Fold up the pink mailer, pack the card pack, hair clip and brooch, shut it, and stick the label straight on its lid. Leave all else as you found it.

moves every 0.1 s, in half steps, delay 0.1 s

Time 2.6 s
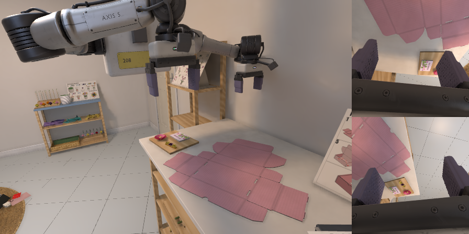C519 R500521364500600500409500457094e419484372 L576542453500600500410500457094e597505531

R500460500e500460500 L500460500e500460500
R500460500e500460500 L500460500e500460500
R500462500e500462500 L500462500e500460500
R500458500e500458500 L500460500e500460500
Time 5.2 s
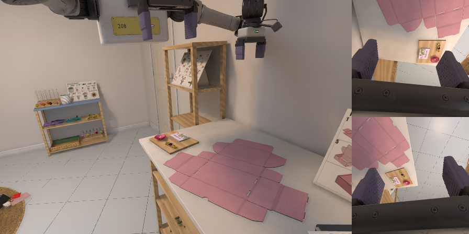C519 R499496364500600500411500455094e418458372 L576511453500600500410500457094e597473532

R492566513502490502500e493552507
R490576517500488500500e487564511
R487586523500488500500e484572514
R485592528502488500500e484576518
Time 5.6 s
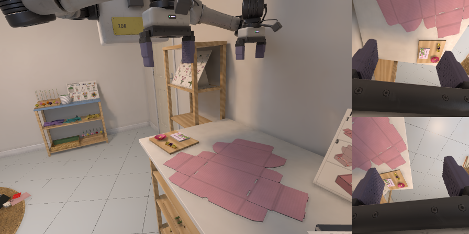C519 R497512368499600500415499448094e416471374 L576511453500600500410500457094e597474532

R480598532502486500500e479580524
R475604540500484500500e476586532
R475606547500484500500e472588537
R472606553500484498500e469590545 L500500500
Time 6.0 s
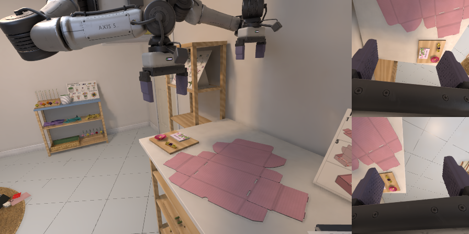C519 R492534376499600501421500438094e411489381 L576511453500600500410500457094e597473532

R467604559502482498500e466590551
R465602564502484498500e463586558
R462600570500484498500e461584564
R459594574500484498500e458578568
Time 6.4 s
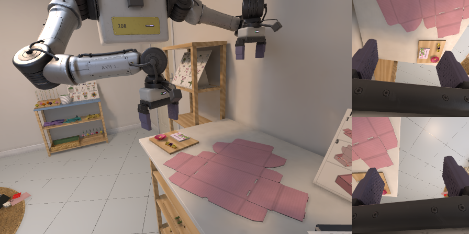C519 R485556390500600502430502429094e403508393 L576511453500600500410500457094e597473532

R457586578500484500500e456572572
R455578579498486500500e455564575
R455570579498486498500e453556577
R453562575500486498500e453550577
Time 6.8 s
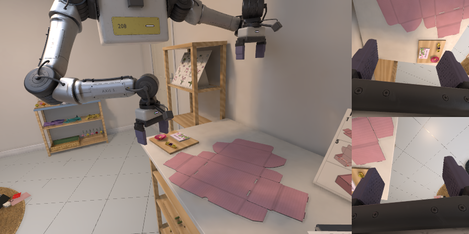C519 R475574407501600502438502421094e393522409 L576511453500600500410500457094e597473532

R454556573500488500500e455542575
R456548572498490500500e458534574
R458540568498490500500e460528570
R461532562500490500500e465522564
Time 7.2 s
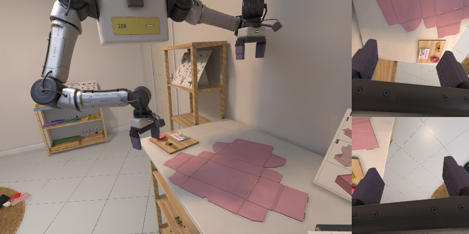C519 R465584423501600501445501416094e384530425 L576511453500600500410500457094e597474532

R466526555500492500500e467516559
R470520549498494500500e472512551
R473516541498494502500e475508543
R476512534500494502500e480506536
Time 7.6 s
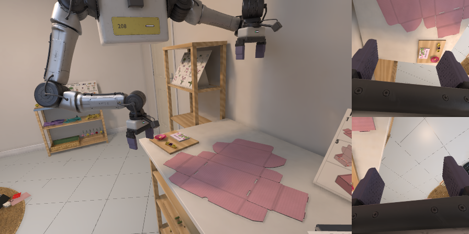C519 R458589433500600500450500413094e377533436 L576511453500600500410500457094e597474532

R483510524e485502526
R488506515500498500500e490502517
R495502508
hold
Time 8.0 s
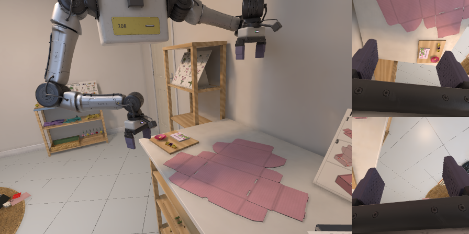C519 R456591437500600500452500412094e375533440 L576511453500600500410500457094e597474532

R500500500
hold
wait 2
L498506500
L494520497500498500500
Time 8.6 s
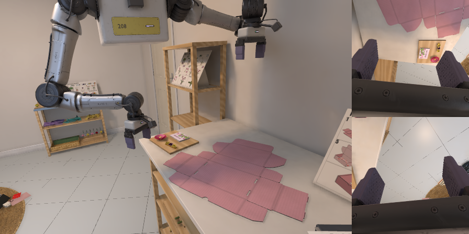C519 R456591437500600500452500412094e375533440 L576511453500600500410500457094e597474532

L489538495500496500500
L483554494500494500500e487540494
L476568495500494500500e481554494
L468584496500492500500e476560495
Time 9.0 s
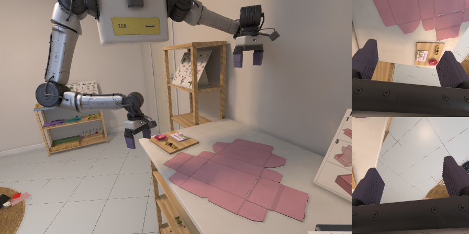C519 R456591437500600500452500412094e375533440 L573522452500600500411500454094e594482530

L460596500500490500500e468568498
L449608506500490500500e459574503
L438618513500488500500e449582510
L425622522500486500500e438588517
